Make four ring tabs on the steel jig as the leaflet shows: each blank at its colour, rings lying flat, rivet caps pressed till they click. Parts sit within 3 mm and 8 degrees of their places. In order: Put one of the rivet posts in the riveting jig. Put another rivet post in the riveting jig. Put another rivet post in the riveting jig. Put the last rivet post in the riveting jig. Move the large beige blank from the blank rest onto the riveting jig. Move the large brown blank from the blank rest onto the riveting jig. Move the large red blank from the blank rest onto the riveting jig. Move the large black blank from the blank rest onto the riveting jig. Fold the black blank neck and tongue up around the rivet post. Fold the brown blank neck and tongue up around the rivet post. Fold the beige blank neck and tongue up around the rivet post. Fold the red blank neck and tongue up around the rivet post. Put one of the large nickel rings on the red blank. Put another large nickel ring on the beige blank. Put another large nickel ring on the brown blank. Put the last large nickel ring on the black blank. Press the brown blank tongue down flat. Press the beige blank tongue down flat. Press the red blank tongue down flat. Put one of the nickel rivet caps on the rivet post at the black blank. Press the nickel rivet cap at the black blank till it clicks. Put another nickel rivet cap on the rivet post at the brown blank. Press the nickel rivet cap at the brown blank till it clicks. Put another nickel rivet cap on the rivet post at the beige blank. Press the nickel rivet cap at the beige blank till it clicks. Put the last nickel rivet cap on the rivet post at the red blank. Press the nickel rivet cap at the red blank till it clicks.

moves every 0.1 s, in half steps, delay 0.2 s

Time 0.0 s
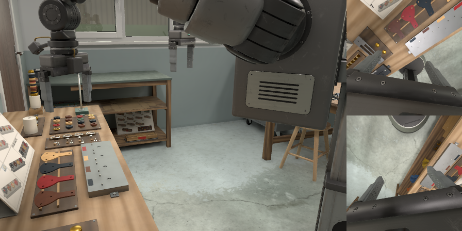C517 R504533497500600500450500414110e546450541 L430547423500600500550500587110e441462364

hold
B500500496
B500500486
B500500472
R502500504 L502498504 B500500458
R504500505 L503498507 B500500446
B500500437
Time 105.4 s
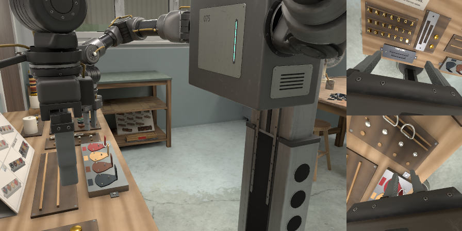C517 R412598522498600497534503594030e444500567 L458547341500600500461500592110e511462315

R467512529503460499500e490494489
R467514529503460499500
R466512528502460501500
R468514527503460499500
R468514527503458499500
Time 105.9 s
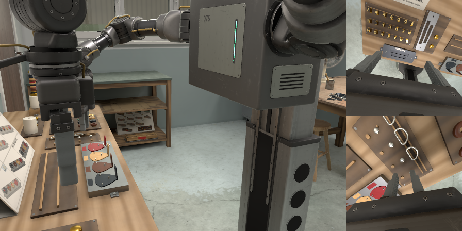C517 R403601529499600498500502600030e443499565 L458547341500600500461500592110e511462315

R468516527503458499500
R472514525500466500500
R479510518500474500500
R488504511502484501500
R494502506502492501500
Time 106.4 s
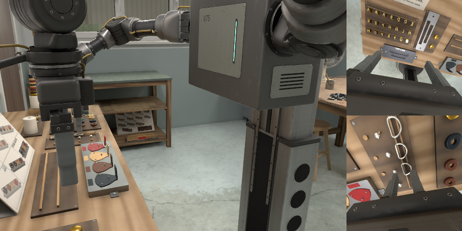C517 R396604535500600499469501595030e440501561 L458547341500600500461500592110e511462315

R498502503
hold
R500500500500500500500
hold
hold
R500508500500498500500
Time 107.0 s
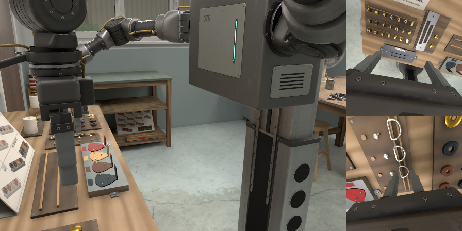C517 R394605537500600500461500592030e439501560 L458547341500600500461500592110e511462315

R502518501
R502524501
R500520500
R500514500
hold
R500502500
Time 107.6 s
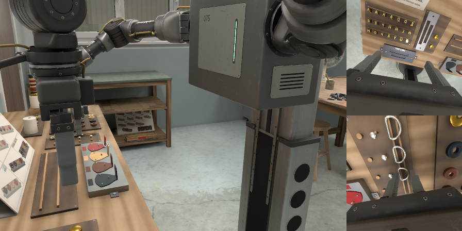C517 R394609537500600500461500592030e438503559 L458547341500600500461500592110e511462315

hold
R500500500500500500484
hold
hold
hold
hold
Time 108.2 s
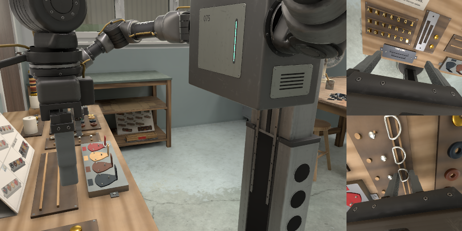C517 R394610537500600500460500592027e438504559 L458547341500600500461500592110e511462315

hold
R500488500
R501474498500502500500
R509470489500512500500
R520472477500524500500
R529478466497532501500
R536482459497538501500
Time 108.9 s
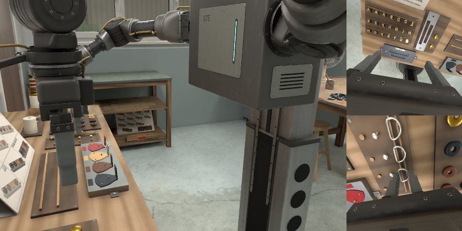C517 R395606536500600500463500593025e439502561 L458547341500600500461500592110e511462315

R539484454497540501500
R540484452498540499500e504494505
R540484452497540501500e501494503
R541484450497542501500e498492499
R540484452497542501500e500496500
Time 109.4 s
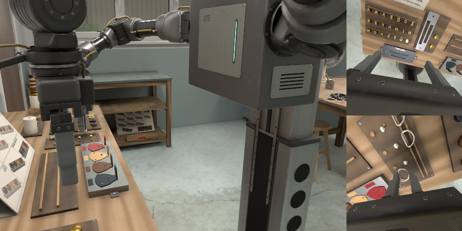C517 R403601526499600498495502600025e441500564 L458547341500600500461500592110e511462315

R542486453498540499500e496496495
R542486453498540499500
R539482451497540501500
R540484452497540501500
R540486452497540501500
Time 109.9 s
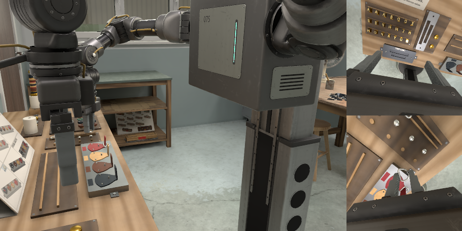C517 R414597514497600497531503595025e441499563 L458547341500600500461500592110e511462315

R543488452498542499500
R541490450498542499500
R540496452497540501500
R540502452497540501500
R541508450497542501500
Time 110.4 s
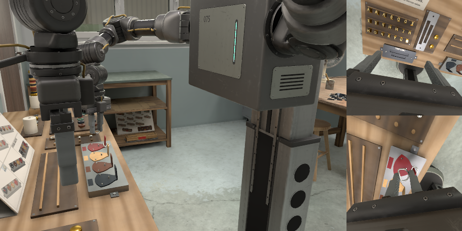C517 R424594501495600497562505578025e437500558 L458547341500600500461500592110e511462315

R541508450498540499500
R540508452498540499500e471504438
R539508454497538501500e473506438
R533508464499532502500
R525506476500522500500
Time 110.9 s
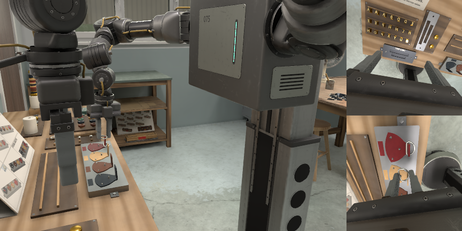C517 R433595490494600497583507555025e430502546 L458547341500600500461500592110e511462315

R510504488498512499500
R503504495498506499500
hold
hold
hold
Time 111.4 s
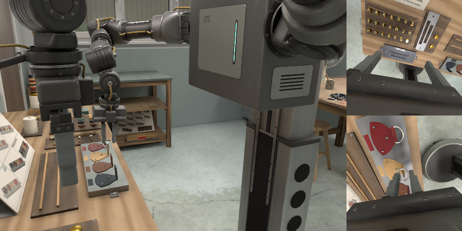C517 R439597483493600497593508536025e427504538 L458547341500600500461500592110e511462315

R500504500
R502508501
R502512501
R502516501
R500524500
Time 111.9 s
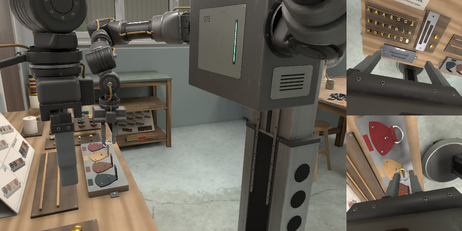C517 R439598483493600497593508535025e427504538 L458547341500600500461500592110e511462315

R500530500
R500534500
R500532500
R500524500
R503514499
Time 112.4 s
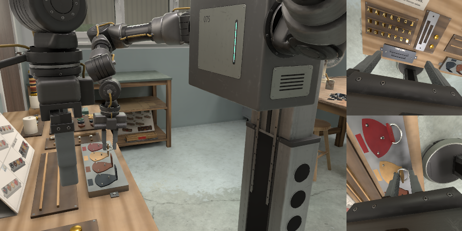C517 R439603483493600497593507535025e427509538 L458547341500600500461500592110e511462315

R503508499
R502504501
hold
hold
R500500500
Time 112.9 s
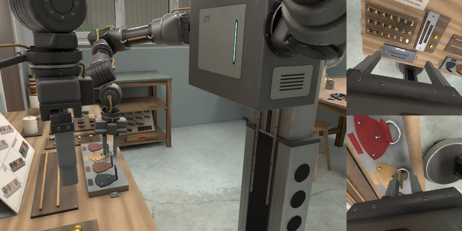C517 R440608483493600497593508535025e428512537 L458547341500600500461500592110e511462315

hold
hold
R500500500502500501510
R500500500502500501508
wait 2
R502488501
R502466501
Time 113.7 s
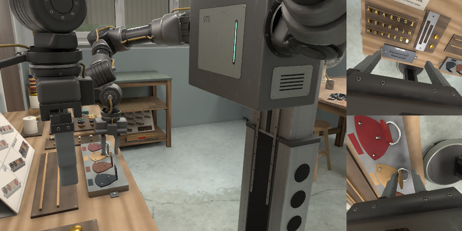C517 R439608483493600498593508535033e427512537 L458547341500600500461500592110e511462315

R500448500
R500444500
R494452506500494500497
R480466516501484498500e508468524
R466480528501472498500e516474541
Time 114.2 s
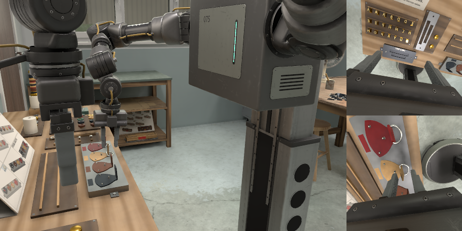C517 R440600483492600497593508535033e427506538 L458547341500600500461500592110e511462315

R456490538501466498500
R452496545501462498500
R450496544503462499500
R449498543502460501500
R449500543502460501500
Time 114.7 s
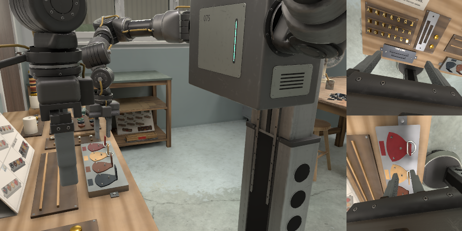C517 R431595491494600497582506556030e431501548 L458547341500600500461500592110e511462315

R450504544503460499500
R450508544503462499500
R450510544503460499500
R449510546503460499500
R449510543502460501500e505494508
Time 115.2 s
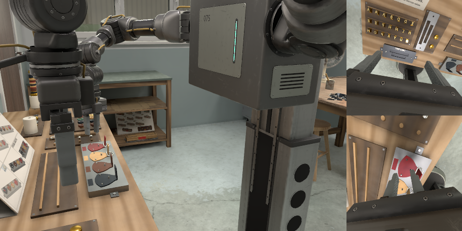C517 R418595502496600497558505581030e436500556 L458547341500600500461500592110e511462315

R450510544500462500500
R450510544503460499500
R450510544503460499500
R451512542503460499500
R451514542502462501500
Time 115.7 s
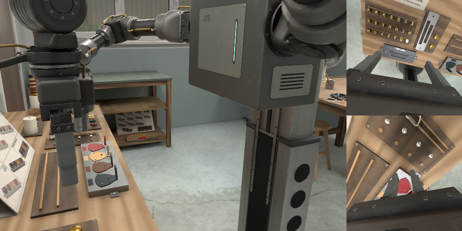C517 R405598513498600497527503596030e438499559 L458547341500600500461500592110e511462315

R450516541502460501500
R451516542503460499500
R451516542503460499500
R451516542503462499500
R458514535502466501500
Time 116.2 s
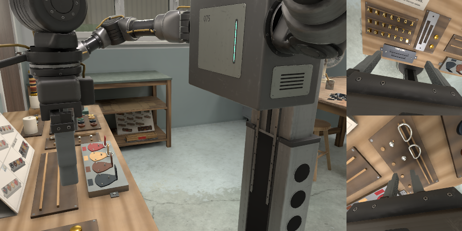C517 R393602524500600499493501600030e436500556 L458547341500600500461500592110e511462315

R468510527502476501500
R480506516502484501500
R490502508
R498502503500496500500
R499500502
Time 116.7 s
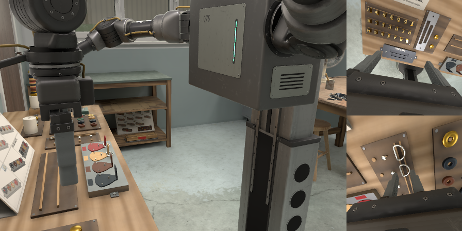C517 R383605532500600500467500595030e432502550 L458547341500600500461500592110e511462315

hold
hold
hold
R502510501
R502520501
R500524500
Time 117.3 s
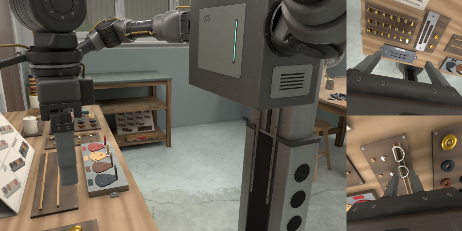C517 R383605533500600500466500594030e432502550 L458547341500600500461500592110e511462315

R500520500
R500514500
hold
R500502500
hold
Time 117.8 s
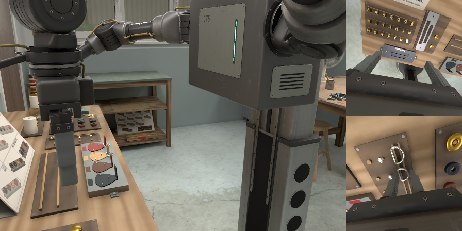C517 R383610533500600500466500594030e432505548 L458547341500600500461500592110e511462315

R500500500500500500484
hold
hold
hold
hold
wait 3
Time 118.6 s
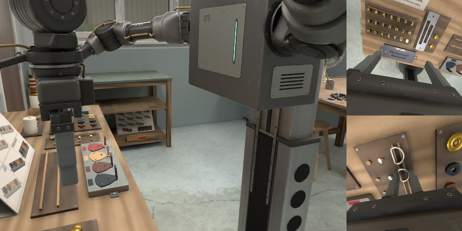C517 R383610533500600500466500594025e432506548 L458547341500600500461500592110e511462315

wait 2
R500486500
R504474498e502480508
R514470485500510500500e507476514
R528474471500522500500e511482519
R544478454497532501500e513484525
R551480443497538501500e515486521
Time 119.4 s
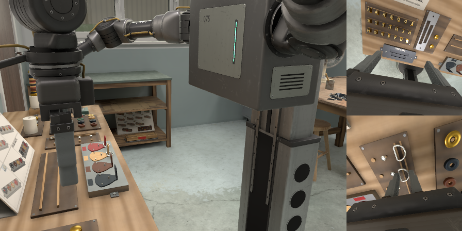C517 R385606531500600500470500595025e432502550 L458547341500600500461500592110e511462315

R558484440497540501500
R557484437497540501500
R559486438498540499500
R557484437498540499500
R557486437497538501500
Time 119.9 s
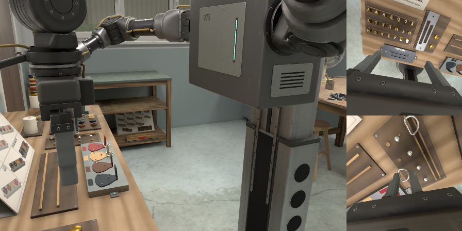C517 R398601516498600498503502600025e435500555 L458547341500600500461500592110e511462315

R557488437497538501500
R556490439497540501500
R557490437497540501500
R559492438498540499500e482500469
R558490435498540499500e477498459
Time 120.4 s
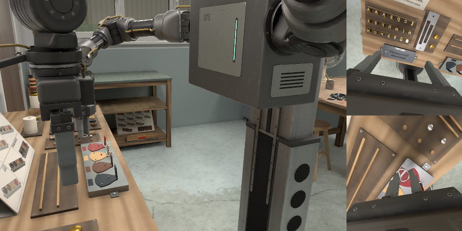C517 R412598500496600497537504593025e434501553 L458547341500600500461500592110e511462315

R557490437497540501500e477502454
R556490439497540501500e476500452
R557490437497540501500
R559492438498540499500
R559498438498538499500
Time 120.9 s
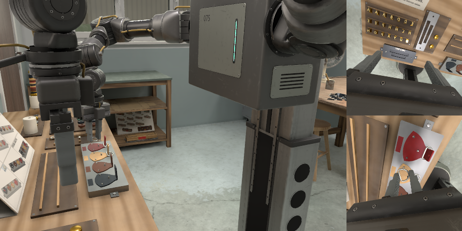C517 R427595484495600497566506575025e429501543 L458547341500600500461500592110e511462315

R558504435497540501500e474502412
R557508437497540501500e476494401
R555508440497538501500e481496400
R545508453498530499500
R529506469500520500500
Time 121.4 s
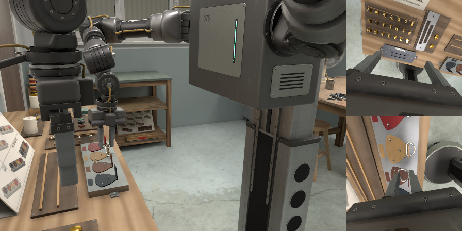C517 R441596468493600497588508548025e422502523 L458547341500600500461500592110e511462315

R515504484500512500500
R507504493
R503502499498502499500
R500500500
R500500500
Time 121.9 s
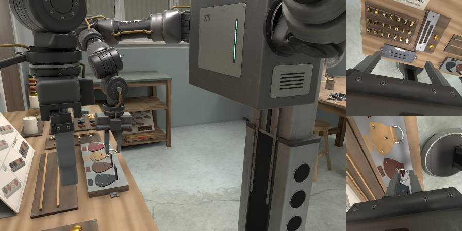C517 R447597462493600497593508535025e421503509 L458547341500600500461500592110e511462315

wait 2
R498502499
R496506500
R496512500
R500518500
R502524501
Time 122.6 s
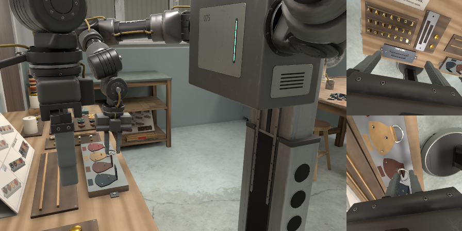C517 R447598462493600497593508535025e421504510 L458547341500600500461500592110e511462315

R502530501
R502534501
R504534500
R503524502
R503514502
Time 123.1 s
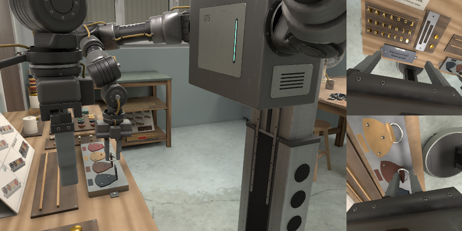C517 R447604462493600497593507535025e421509510 L458547341500600500461500592110e511462315

R502508501
hold
hold
hold
R500500500500500500510
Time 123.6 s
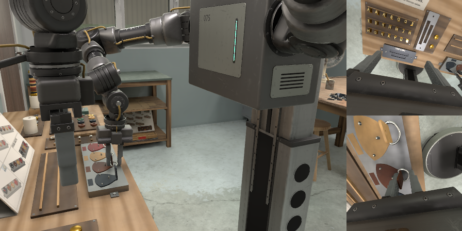C517 R447608463493600497593508535025e422513511 L458547341500600500461500592110e511462315

R500500500500500500508
hold
hold
R502488501
R502466501
R500448500
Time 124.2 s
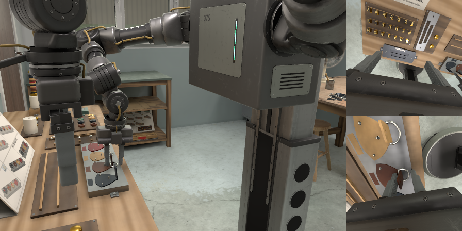C517 R447608463493600497593508535033e422513511 L458547341500600500461500592110e511462315

R498442499
R491450506502494501505
R473466523502484501500e502464534
R455482540501474498500e507472571
R442492553501466498500
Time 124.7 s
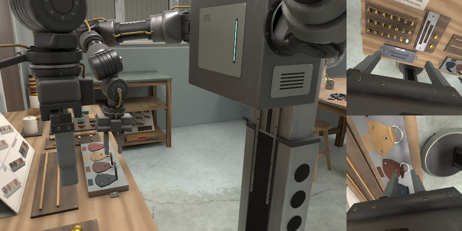C517 R447597463493600497593508537035e421504511 L458547341500600500461500592110e511462315

R434496558503462499500
R432498558503462499500
R433500557503462499500
R434502558501462498500
R433504559501460498500
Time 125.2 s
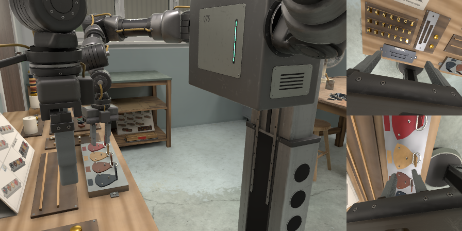C517 R432595476494600497579506561038e424500531 L458547342500600500461500592110e511462315

R433506559502460501500e520492546
R432508558502462501500e516490534
R432508558502462501500
R434508558503462499500
R434508558503460499500
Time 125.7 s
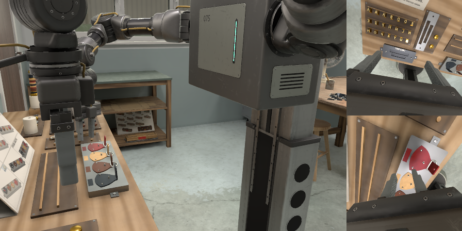C517 R415596491496600497554505584038e430498545 L458547341500600500461500592110e511462315

R433510557503460499500
R432512558502460501500
R433512559502462501500
R434514558502462501500
R435516556503462499500
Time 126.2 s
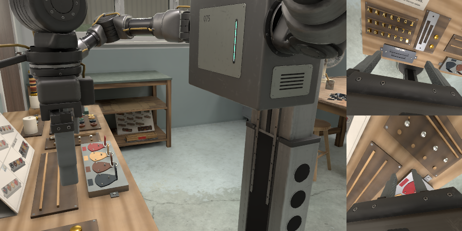C517 R398598505498600498522503597038e431498548 L458547341500600500461500592110e511462315

R434516558503460499500
R433516557503460499500
R434516555502462501500
R444514547502468501500e488528464
R458510535502474501500e491530470
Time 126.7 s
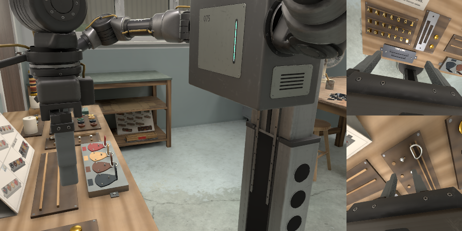C517 R381602520500600499488501599038e429500543 L458547341500600500461500592110e511462315

R476506523502484501500
R488504511502492501500
R494502506
hold
hold
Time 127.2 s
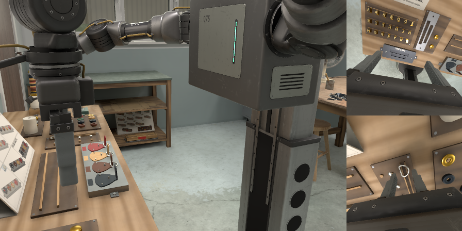C517 R372605528500600500469501595038e426505536 L458547341500600500461500592110e511462315

hold
R502508501500498500500
R502518501500494500500
R500524500
R500522500
R500514500
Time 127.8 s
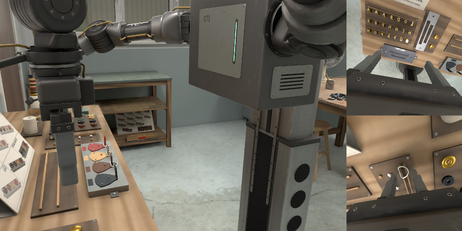C517 R372607528500600500467500595038e426507535 L458547341500600500461500592110e511462315

hold
hold
R500500500
R500500500500500500476
hold
